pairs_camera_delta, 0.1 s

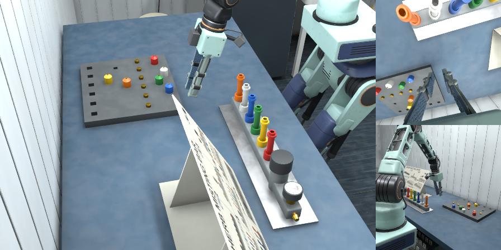R 13 -108 1281, -27 79 56, 20 61 -77, 27. Base. Camera 834, -1 -78 -62

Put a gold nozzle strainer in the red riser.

position x=-48 y=+1 z=+21 rotation rx=+0.7 ry=+1.7 rz=-3.0 | base forward=+0 left=+0 turn_left=+0.0
